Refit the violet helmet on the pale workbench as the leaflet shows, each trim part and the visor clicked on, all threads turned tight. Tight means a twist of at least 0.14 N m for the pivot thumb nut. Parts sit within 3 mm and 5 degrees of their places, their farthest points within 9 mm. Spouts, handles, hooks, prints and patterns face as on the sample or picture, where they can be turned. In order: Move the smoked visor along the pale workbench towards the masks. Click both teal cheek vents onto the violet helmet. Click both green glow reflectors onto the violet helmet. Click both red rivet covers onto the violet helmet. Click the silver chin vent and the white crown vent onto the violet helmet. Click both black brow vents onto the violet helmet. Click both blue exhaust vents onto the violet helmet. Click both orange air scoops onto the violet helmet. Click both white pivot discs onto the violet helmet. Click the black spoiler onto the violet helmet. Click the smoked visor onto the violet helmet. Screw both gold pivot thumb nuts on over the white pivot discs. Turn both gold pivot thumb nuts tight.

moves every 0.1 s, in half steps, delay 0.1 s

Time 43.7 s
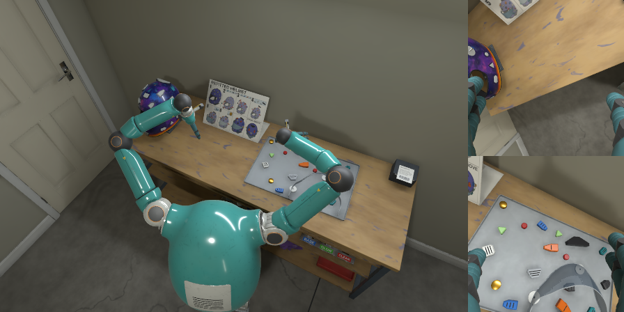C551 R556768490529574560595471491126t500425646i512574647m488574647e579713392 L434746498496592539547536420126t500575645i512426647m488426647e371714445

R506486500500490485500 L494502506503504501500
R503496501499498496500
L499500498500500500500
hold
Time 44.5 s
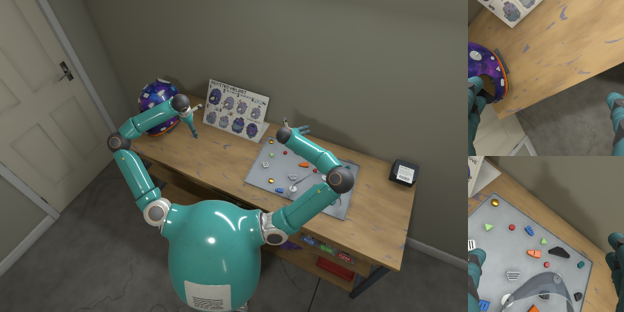C551 R558762490533569564589454504126t500425646i512574647m488574647e579713391 L431746500496591542541539418126t500575645i512426647m488426647e369715445

B508516488
B509519485
B511522482
B513526480
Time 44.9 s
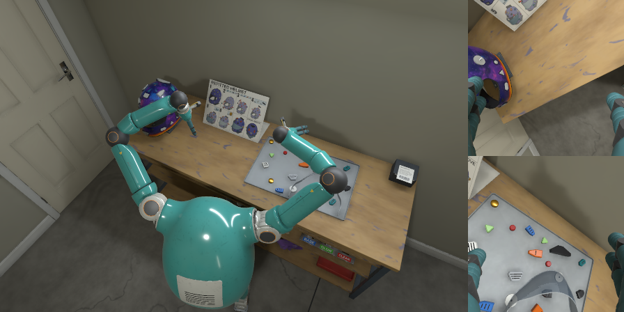C551 R556762491535569563589454502126t500425646i512574647m488574647e573713390 L430746505498591542539539417126t500575645i512426647m488426647e365715452

B515529478
B516531476
R498500501 B517533474
B517535473
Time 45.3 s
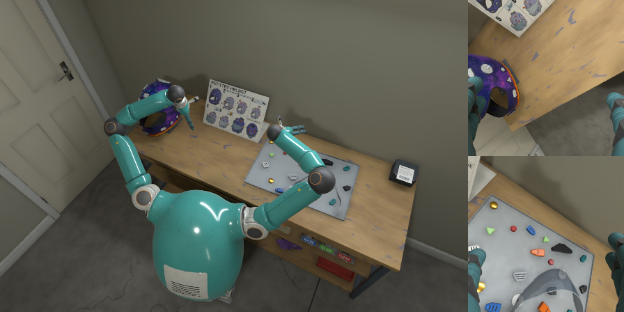C551 R552762493540569560588454495126t500425646i512574647m488574647e563713391 L427746517501591542532539414126t500575645i512426647m488426647e360715466

B518536472
B519537471
B519537471
B519537471
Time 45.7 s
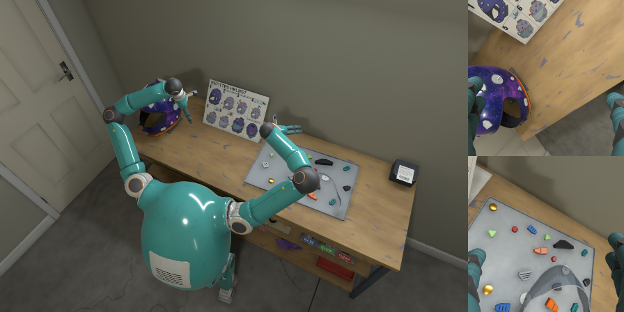C551 R547762494545569556588454487126t500425646i512574647m488574647e550713392 L425746529505591542524539411126t500575645i512426647m488426647e354715484

B519536472
B518535472
B517534473
B516532475
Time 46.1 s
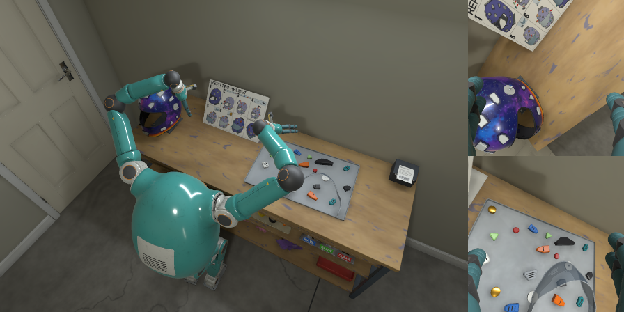C551 R543762496550569552586454479126t500425646i512574647m488574647e537713394 L425746542508591541517539410126t500575645i512426647m488426647e349715504

B515529477
B513526479
B512524482
B510520485
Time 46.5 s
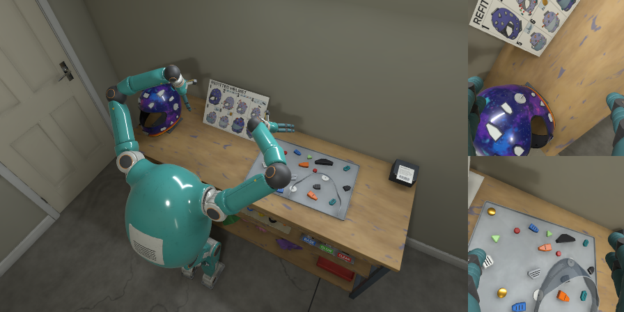C551 R540762498553569549585454474126t500425646i512574647m488574647e526713397 L425746552511591540510539409126t500575645i512426647m488426647e347715520

B508517487
B506513490
B504509493
B502504497
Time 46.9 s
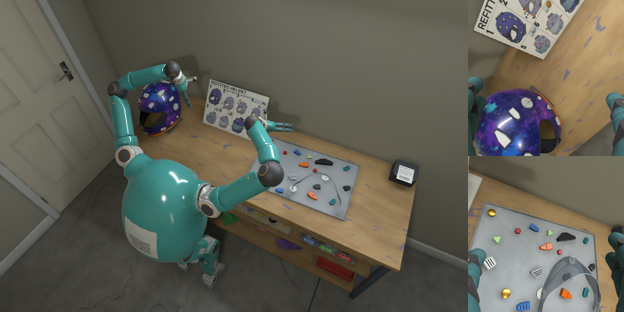C551 R538762500555569547584454471126t500425646i512574647m488574647e520713399 L425746557512591540507539408126t500575645i512426647m488426647e346715529

hold
hold
hold
hold
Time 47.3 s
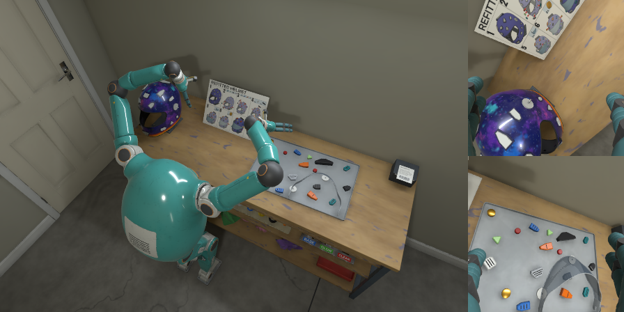C551 R538762499555569546583454470126t500425646i512574647m488574647e519713399 L425746557512591540507539408126t500575645i512426647m488426647e346715530

hold
R502504499502500506500t500508500i500492500m500492500 Lt500492500i500509500m500509500
R503510497506502511500t500512500i500488500m500488500 Lt500488500i500512500m500512500
R513518489510506518500t500511500i500489500m500489500 Lt500489500i500511500m500511500
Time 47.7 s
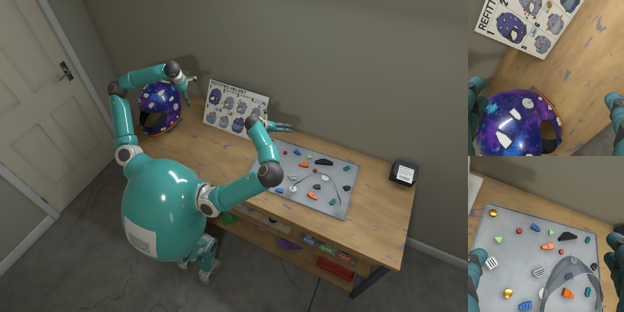C551 R538762499554570547584455470126t500427646i512572647m488572647e520714399 L425746557513591540507539408126t500573646i512428647m488428647e346715530

R522524483514512523500t500509499i500490499m500490499 Lt500491499i500511499m500511499
R529528480516518524500t500507500i500489500m500489500 Lt500493500i500511500m500511500
R533528479518520524500t500506500i500489500m500489500 Lt500494500i500511500m500511500
R535528478515520522500t500506500i500488500m500488500 Lt500494500i500512500m500512500
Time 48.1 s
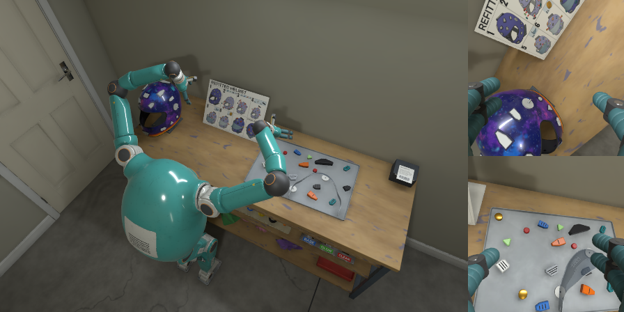C551 R542768496547573549587472459100t500440646i512557647m488557647e525720393 L425746557513591540507539408099t500560646i512444647m488444647e346715530

R535526478515522522500t500507499i500489497m500489497 Lt500493500i500512497m500512497
R535526478515522520500t500507500i500489493m500489493 Lt500493499i500512492m500512492
R535526477515522520500t500508500i500488487m500488487 Lt500492500i500513486m500513486
R535526477513522521500t500508498i500488487m500488487 Lt500491498i500511487m500512487
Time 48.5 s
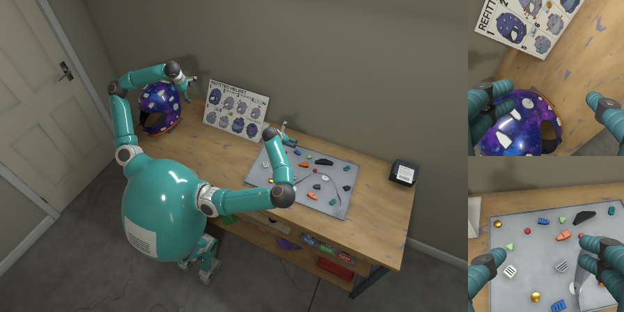C551 R550774492542575551582493443077t500448645i512542644m488542644e530731387 L425746557513591540507539408076t500552646i512459644m488459644e346715530

R535528478513522521500t500509494i500489490m500489490 Lt500491494i500503493m500503493
R535528478512522519500t500509491i500489496m500489496 Lt500490490i500503496m500503496
R535526478512522519500t500511487i500492498 Lt500489487i500503498m500502498
R537524478512524519500t500511489m500495500 Lt500488492i500501499m500501499
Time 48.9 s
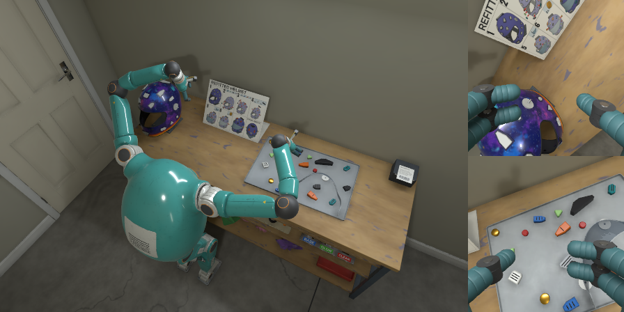C551 R559781486539576552569513429049t500461639i512526631m488526631e534742381 L425746557513591540507539408053t500539638i512469631m488469631e346715530

R537526478512524519500t500509493 Lt500488499i500508497m500508497
R535526478512522519500t500507497i500499500 Lt500502501i500501500m500501500
R536526480512522519500t500506499 Lt500502497
R536526480510524520500t500496503i500498500m500498499 Lt500502495
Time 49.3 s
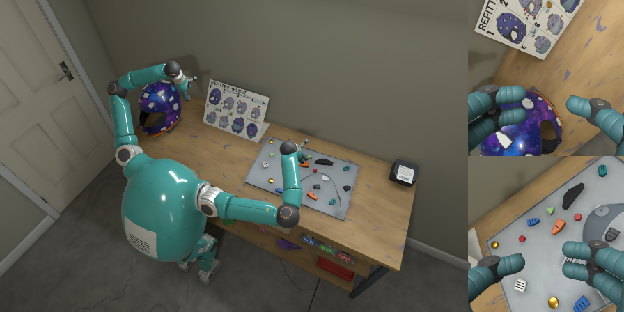C551 R567786481536577553553530421034t500472629i512523630m488523631e536753377 L425746557513591540507539408040t500530634i512473630m488473630e346715530

R536526480510524520500t500503500i500500501m500500499 Lt500500498i500501500m500501500
R535528478510522520500i500501500e498524486 Lt500491498i500508497m500508497
R537528478510522520500i500501500e498524486 Lt500497499i500501500m500501500
R538526480510524520500 Lt500500499i500497501m500498501
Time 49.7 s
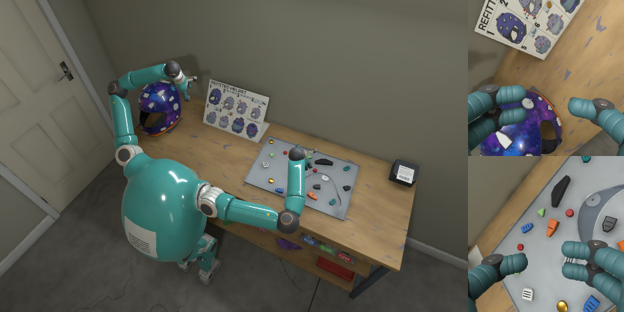C551 R575792476533578553533543416031t500475630i512523631m488523630e536760374 L425746557513591540507539408035t500528630i512475629m488475629e346715530

R536526482512524519500 Li500495502m500495502
R536528480510522518500
R536528480510522518500
R536528482510524518500
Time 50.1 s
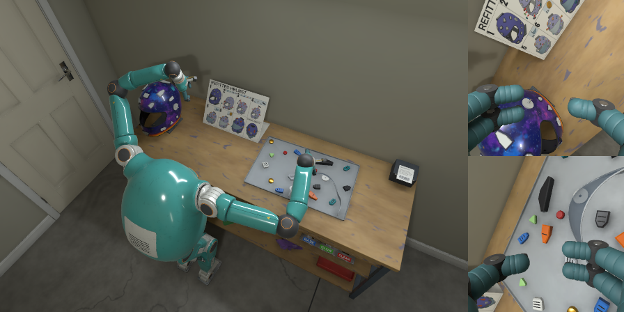C551 R583798472531578554511554416030t500476629i512523631m488523630e536766372 L425746557513591540507539408041t500530629i512471631m488471631e346715530

R536528482508522518500
R534528483508522518500
R535528485510522518500
R537530484510522518500
